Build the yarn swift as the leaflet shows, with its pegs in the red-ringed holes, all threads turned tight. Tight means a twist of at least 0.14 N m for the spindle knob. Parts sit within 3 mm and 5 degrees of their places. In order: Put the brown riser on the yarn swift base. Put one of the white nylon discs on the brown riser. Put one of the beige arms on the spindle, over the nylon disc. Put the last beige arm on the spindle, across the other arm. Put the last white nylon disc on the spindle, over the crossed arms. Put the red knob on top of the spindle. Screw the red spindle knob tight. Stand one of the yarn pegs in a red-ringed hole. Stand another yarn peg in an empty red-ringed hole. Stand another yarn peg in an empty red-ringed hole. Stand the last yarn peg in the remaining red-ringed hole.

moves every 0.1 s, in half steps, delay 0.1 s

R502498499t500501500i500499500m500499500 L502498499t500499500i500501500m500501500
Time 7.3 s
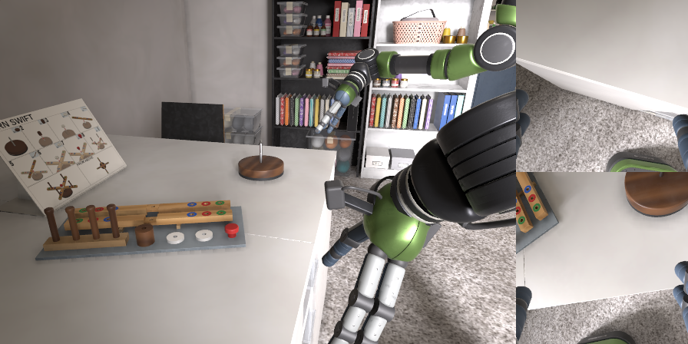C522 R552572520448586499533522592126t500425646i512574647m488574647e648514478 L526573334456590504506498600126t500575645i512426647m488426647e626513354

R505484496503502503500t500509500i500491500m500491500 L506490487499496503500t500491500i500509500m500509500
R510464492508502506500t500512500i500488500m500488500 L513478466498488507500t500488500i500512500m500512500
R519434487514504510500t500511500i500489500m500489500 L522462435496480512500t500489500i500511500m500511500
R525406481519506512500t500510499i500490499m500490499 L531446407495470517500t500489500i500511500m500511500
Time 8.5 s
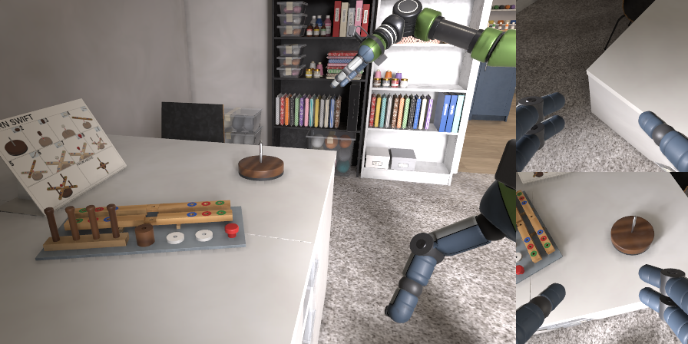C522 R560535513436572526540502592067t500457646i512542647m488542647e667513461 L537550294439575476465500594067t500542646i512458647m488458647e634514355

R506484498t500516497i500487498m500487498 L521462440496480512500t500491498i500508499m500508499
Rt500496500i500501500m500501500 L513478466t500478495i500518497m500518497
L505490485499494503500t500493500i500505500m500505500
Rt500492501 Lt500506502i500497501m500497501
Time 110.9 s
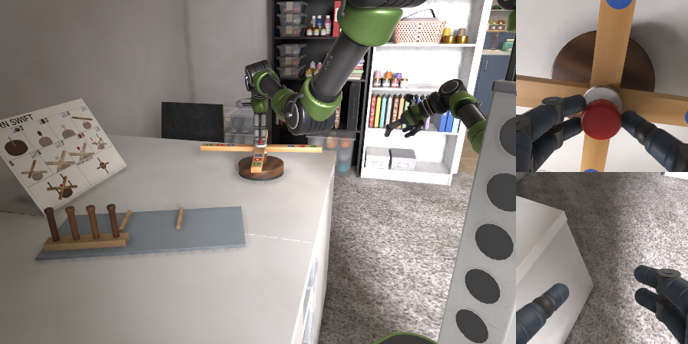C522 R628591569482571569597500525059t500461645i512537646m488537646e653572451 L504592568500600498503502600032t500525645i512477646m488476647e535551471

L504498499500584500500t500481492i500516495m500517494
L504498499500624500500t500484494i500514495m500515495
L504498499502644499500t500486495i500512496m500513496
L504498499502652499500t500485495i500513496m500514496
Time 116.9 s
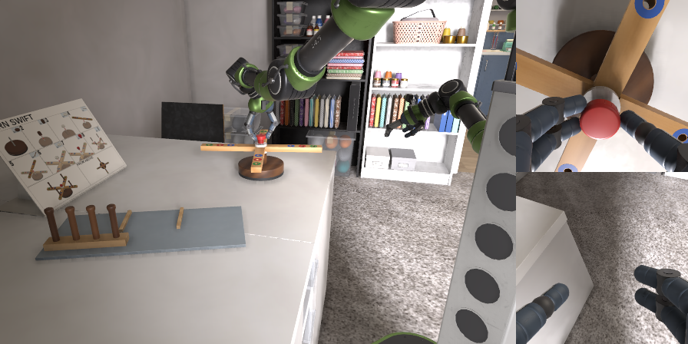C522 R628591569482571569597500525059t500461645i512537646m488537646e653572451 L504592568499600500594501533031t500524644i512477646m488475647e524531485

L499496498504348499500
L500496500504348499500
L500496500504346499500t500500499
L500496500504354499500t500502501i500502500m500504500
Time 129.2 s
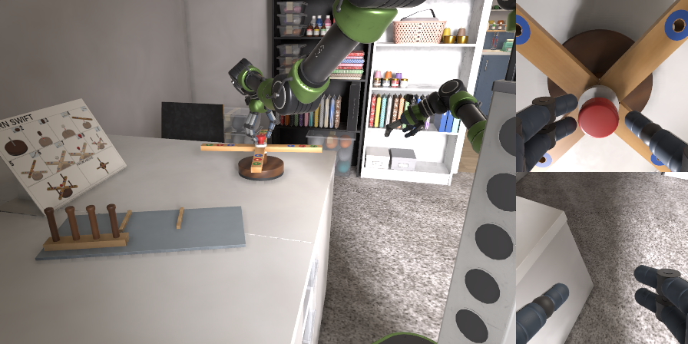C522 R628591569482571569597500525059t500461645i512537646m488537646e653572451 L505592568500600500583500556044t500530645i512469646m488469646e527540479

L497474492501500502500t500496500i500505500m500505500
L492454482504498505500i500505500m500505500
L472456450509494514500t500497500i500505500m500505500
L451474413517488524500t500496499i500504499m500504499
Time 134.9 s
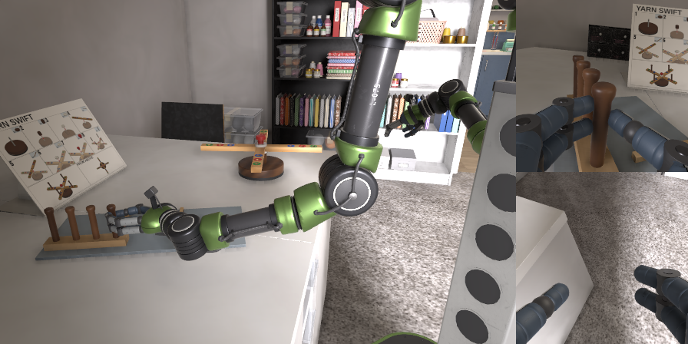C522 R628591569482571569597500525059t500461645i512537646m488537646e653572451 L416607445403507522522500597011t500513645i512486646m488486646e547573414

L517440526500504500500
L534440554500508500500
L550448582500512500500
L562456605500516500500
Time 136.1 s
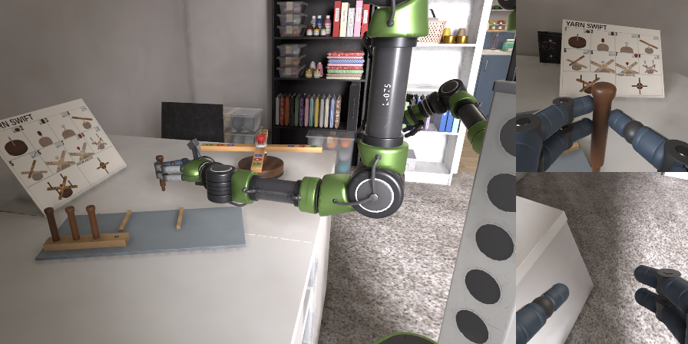C522 R628591569482571569597500525059t500461645i512537646m488537646e653572451 L439588485409507541541500591011t500513644i512486646m488486646e561573412

L573462623500522500500
L573464623500522500500
L573466623500520500500
L573468625501520502500
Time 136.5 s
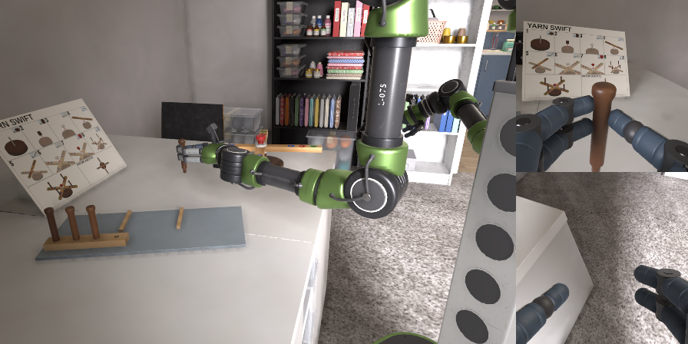C522 R628591569482571569597500525059t500461645i512537646m488537646e653572451 L451583505414507551551500586011t500513644i512486646m488486646e560573412

L573472625501520502500
L574476627500520500500
L574482627500522500500
L574488627500522500500
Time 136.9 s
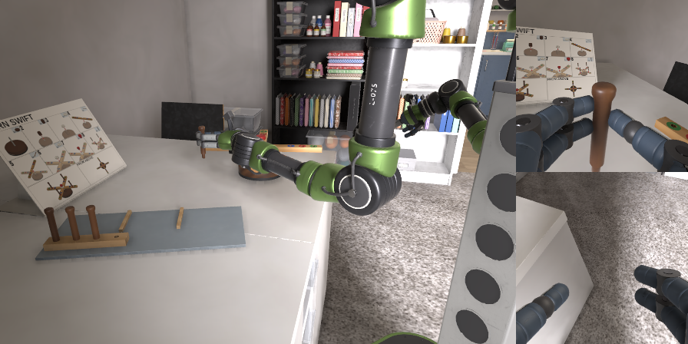C522 R628591569482571569597500525059t500461645i512537646m488537646e653572451 L462579524420507559559500581011t500513644i512486646m488486646e556573415

L574492627500522500500
L574496627500520500500
L575498629500520500500
L575498629500520500500
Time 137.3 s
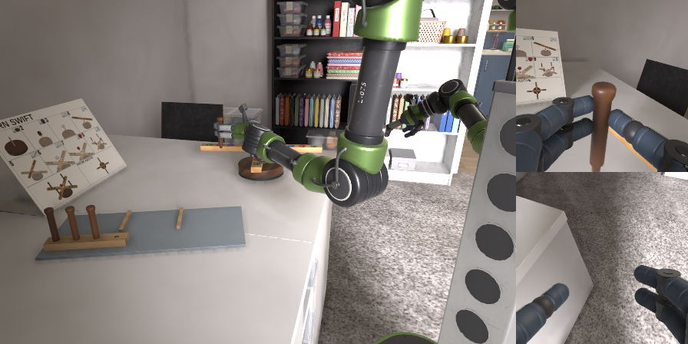C522 R628591569482571569597500525059t500461645i512537646m488537646e653572451 L474577544427507568568501574011t500513644i512486646m488486646e552573422

L575498629498520501500
L574496627500520500500
L574498627500520500500
L574498627500520500500
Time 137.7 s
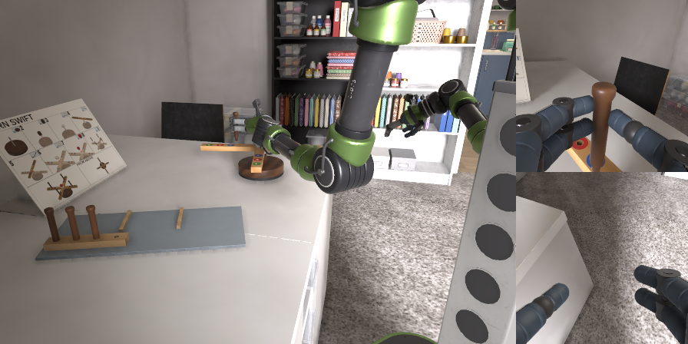C522 R628591569482571569597500525059t500461645i512537646m488537646e653572451 L486577565434507574575501566011t500513644i512486646m488486646e548571434

L574498627497520499500
L574498627497522499500
L571496625499520498500
L569498618500520500500
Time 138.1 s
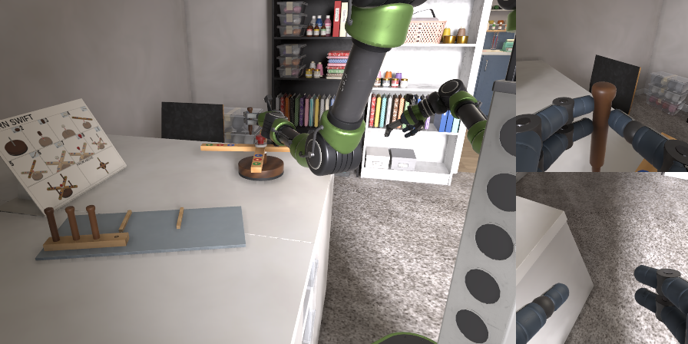C522 R628591569482571569597500525059t500461645i512537646m488537646e653572451 L498577585442508581581501558011t500513644i512486646m488486646e545566448

L555508595500516500500
L540518566
L523518536t500492497
hold
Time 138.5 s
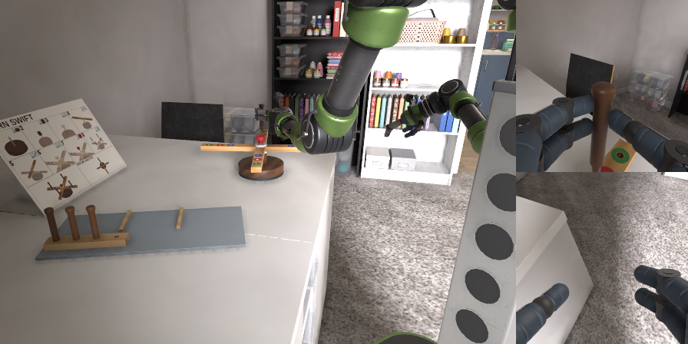C522 R628591569482571569597500525059t500461645i512537646m488537646e653572451 L507579601449507586586501551011t500513644i512486646m488486646e544559462

L504504505500502500500
hold
L499498498
hold
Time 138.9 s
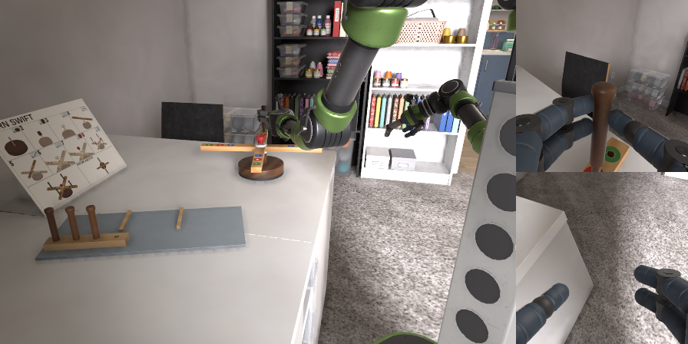C522 R628591569482571569597500525059t500461645i512537646m488537646e653572451 L509580603450507586587501550011t500514645i512486646m488486646e543557465

hold
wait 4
L497504497
L494512496
L495516498
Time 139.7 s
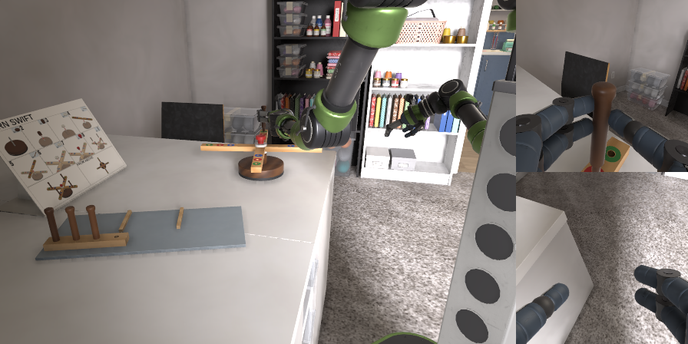C522 R628591569482571569597500525059t500461645i512537646m488537646e653572451 L508581603450508587587501550011t500514645i512486646m488486646e543557465

L497516497
L499514498
L501514497
hold
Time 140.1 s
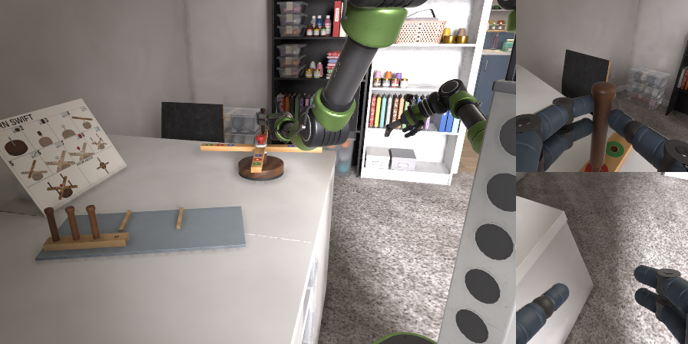C522 R628591569482571569597500525059t500461645i512537646m488537646e653572451 L508583603450508587587501550011t500514645i512486646m488486646e543557465

L501504497
hold
hold
hold
L499502498
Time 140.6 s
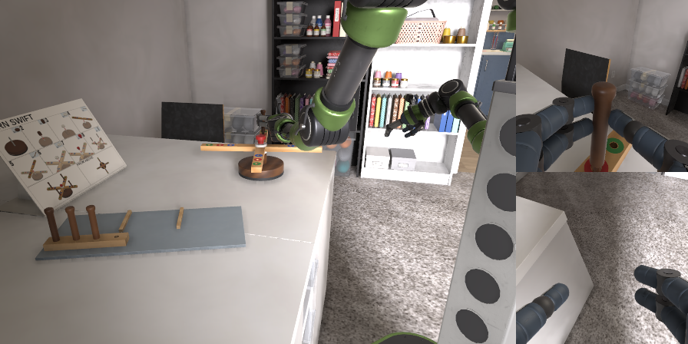C522 R628591569482571569597500525059t500461645i512537646m488537646e653572451 L508585603450508587587501550011t500514645i512486646m488486646e543556466

L499508498
L499512498
L499512498t500494498i500507498m500507498
L501508497t500498499i500502499m500502499
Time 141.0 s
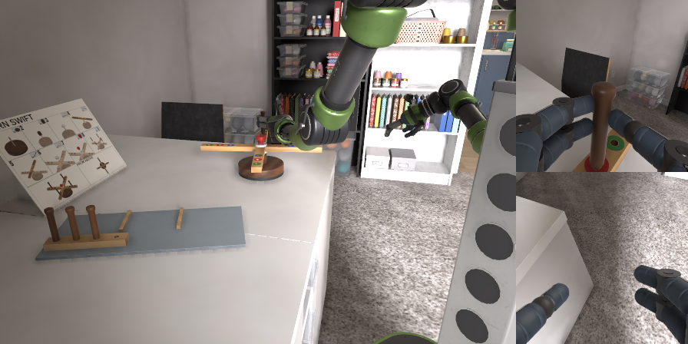C522 R628591569482571569597500525059t500461645i512537646m488537646e653572451 L508586603450508587587501550011t500514645i512486646m488486646e543556466

Lt500501500i500499500m500499500
L501500497t500502500i500498500m500498500
Lt500503500i500496500m500496500
Lt500504500i500495500m500496500
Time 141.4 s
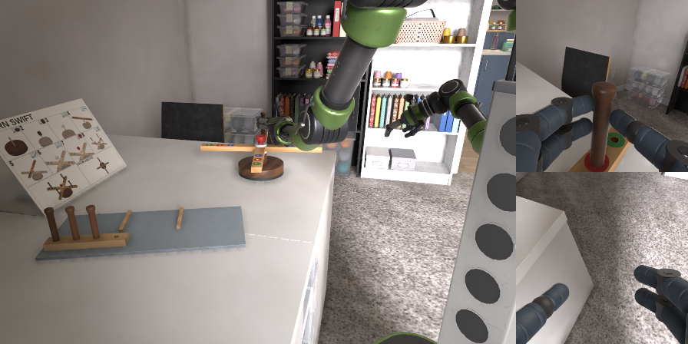C522 R628591569482571569597500525059t500461645i512537646m488537646e653572451 L508587603450508587587501550014t500515645i512484646m488485647e542556467

Lt500507500i500494500m500493500
Li500495500
Lt500505500
hold
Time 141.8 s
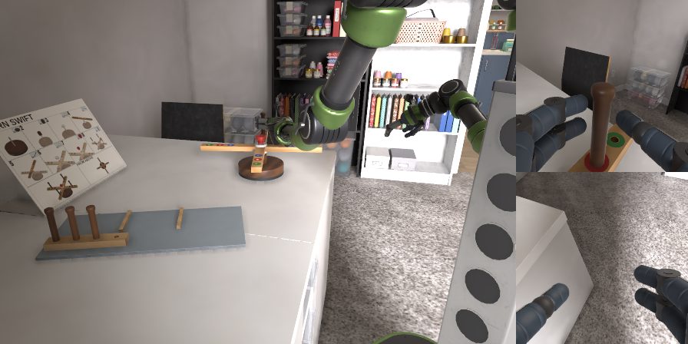C522 R628591569482571569597500525059t500461645i512537646m488537646e653572451 L508587603450508587587501550027t500522645i512478646m488478647e542556467

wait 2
L513488476
L522478454t500501500i500499500m500499500
L517460428500496500500
L501446411500492500500
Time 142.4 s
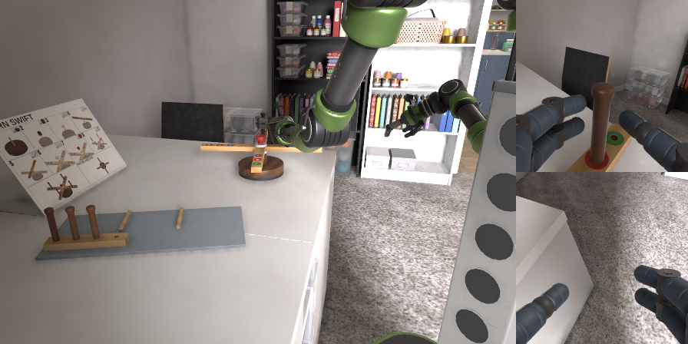C522 R628591569482571569597500525059t500461645i512537646m488537646e653572451 L509586601450508587587501550030t500524645i512477646m488477647e544558463

L472450395502486499500
L448466383502482499500
L431482376502482499500
L423492372503482501500
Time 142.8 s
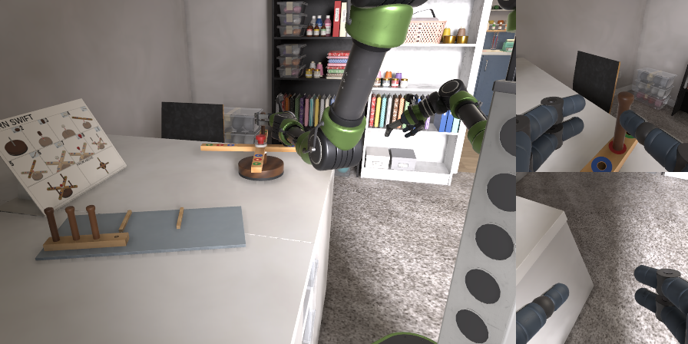C522 R628591569482571569597500525059t500461645i512537646m488537646e653572451 L508580589447508584585501553032t500525645i512476647m488476647e547566448

L421496371501482502500
L421498371501482502500
L421496371500482500500
L421498371502482499500
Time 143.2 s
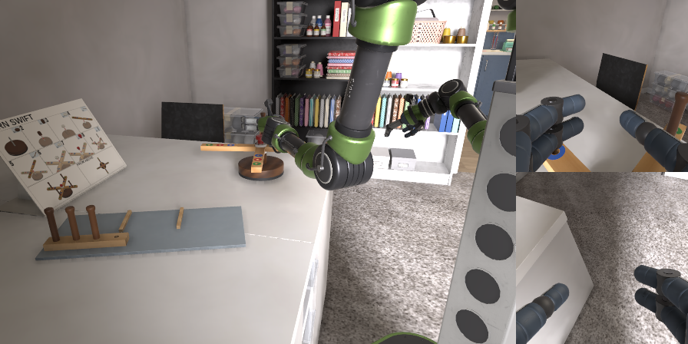C522 R628591569482571569597500525059t500461645i512537646m488537646e653572451 L494579567438508578579501562032t500525645i512476647m488476647e549571433

L421498371502480499500
L421500371502480499500
L421498371501480502500
L422500373501482502500
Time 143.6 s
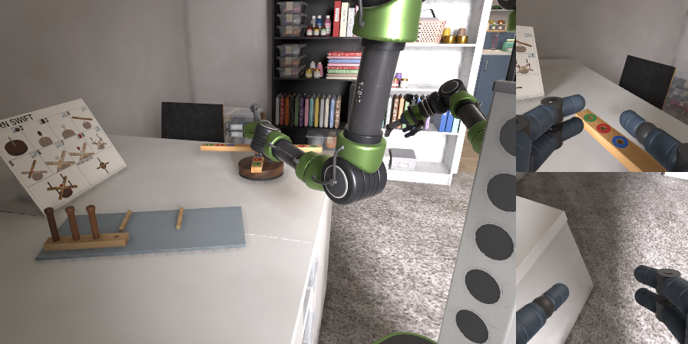C522 R628591569482571569597500525059t500461645i512537646m488537646e653572451 L481579547431508572572500569032t500525645i512476647m488476647e552573422

L422500373501482502500
L422504373500482500500
L422508373500480500500
L422514373500480500500
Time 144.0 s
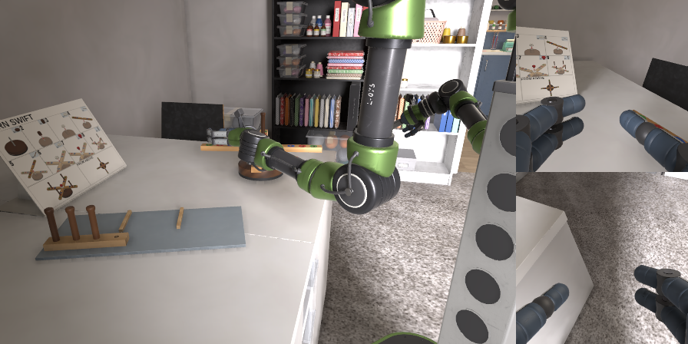C522 R628591569482571569597500525059t500461645i512537646m488537646e653572451 L468579528425507565566501575032t500525645i512476647m488476647e557573414

L422518373502480499500
L422524375502482499500
L422528375500482500500
L422532375500482500500
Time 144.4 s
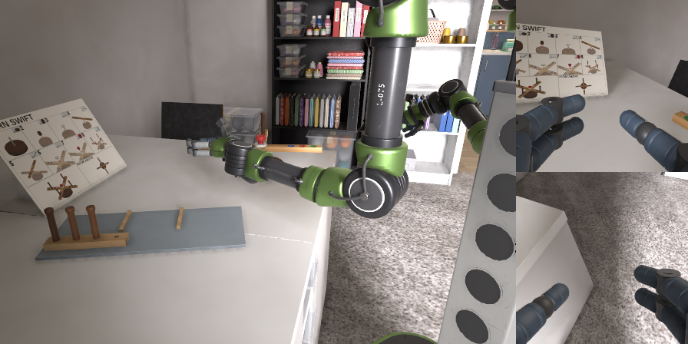C522 R628591569482571569597500525059t500461645i512537646m488537646e653572451 L455582508419507558558500581032t500525645i512476647m488476647e560573412

L422532375500480500500
L422534375500480500500
L423532377501480502500
L423532377501482502500
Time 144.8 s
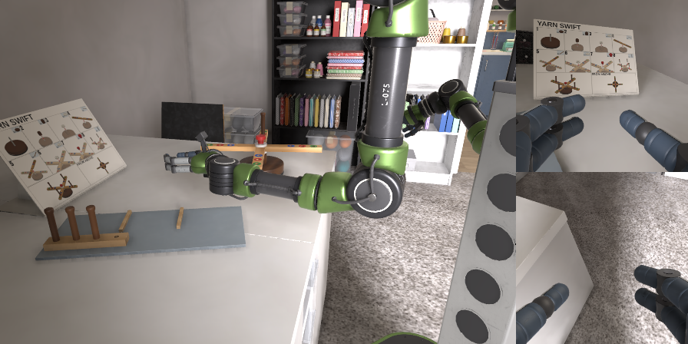C522 R628591569482571569597500525059t500461645i512537646m488537646e653572451 L442587489414507550550500587032t500525645i512476647m488476647e561573412

L423532377500482500500
L422534375500482500500
L422532375500480500500
L423532377500480500500
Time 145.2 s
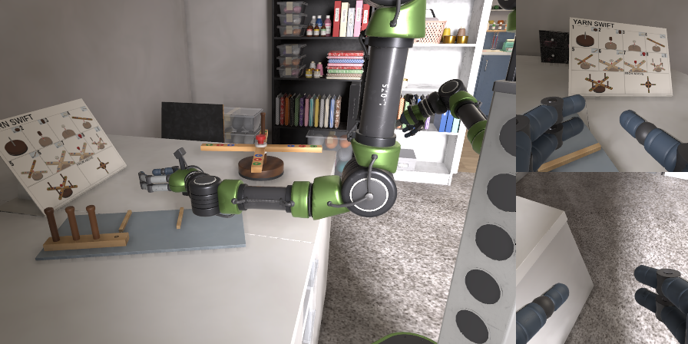C522 R628591569482571569597500525059t500461645i512537646m488537646e653572451 L430592471409507542542500591032t500525645i512476647m488476647e556573414

L425532378500482500500
L430530385502482499500
L440526400502486499500
L453518421500488500500
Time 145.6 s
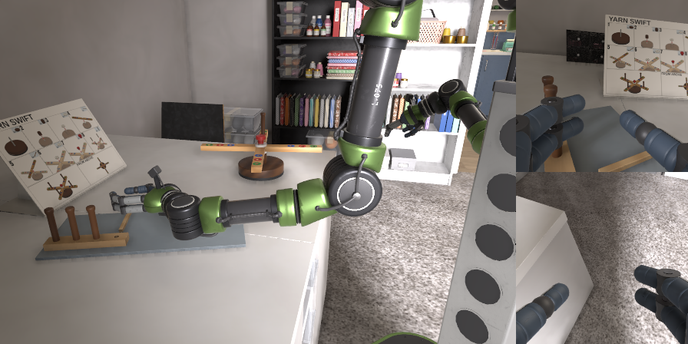C522 R628591569482571569597500525059t500461645i512537646m488537646e653572451 L417597452406507533533500594032t500525645i512476647m488476647e548573414

L470512449
hold
hold
hold
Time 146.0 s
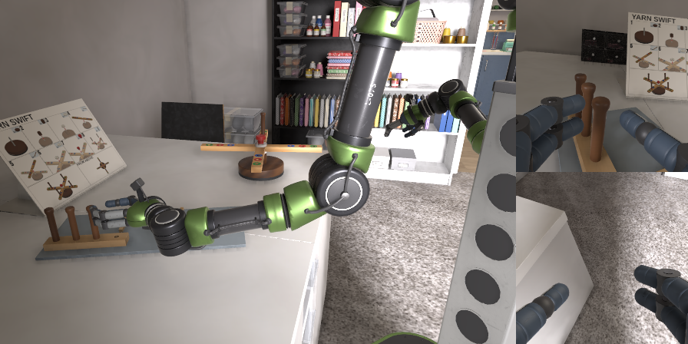C522 R628591569482571569597500525059t500461645i512537646m488537646e653572451 L411600442404506529529500596032t500525645i512476647m488476647e542572413

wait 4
L504498501
hold
hold
hold
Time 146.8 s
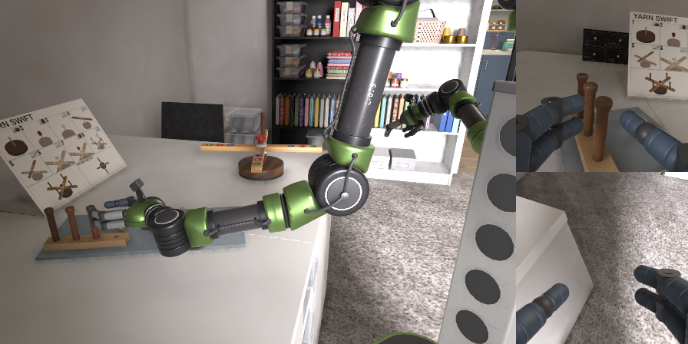C522 R628591569482571569597500525059t500461645i512537646m488537646e653572451 L411600442404507528528500596032t500525645i512476647m488476647e542572413

L487512505
L474526509
L462536511
L462538511
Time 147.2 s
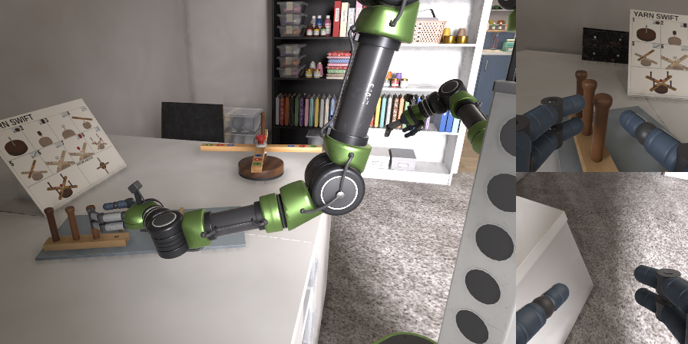C522 R628591569482571569597500525059t500461645i512537646m488537646e653572451 L408603443404507528528500596032t500525645i512476647m488476647e540572413

L471528508
hold
hold
Lt500497500i500504500m500504500
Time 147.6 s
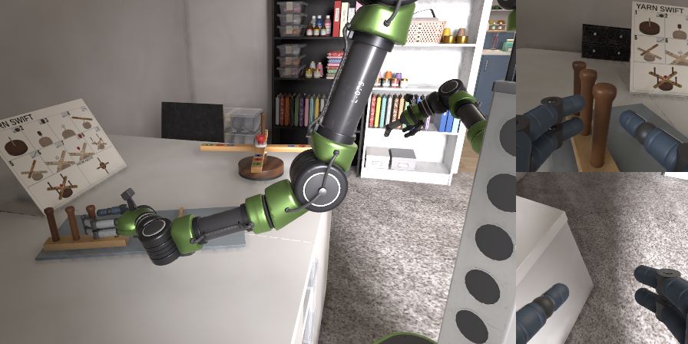C522 R627591569482571569597500525059t500461645i512537646m488537646e653572451 L404607444404507528528500596032t500525645i512476647m488476647e532570413

Lt500489500i500512500m500512500
Lm500512500
Li500507500m500507500
Lt500497499i500503499m500503499
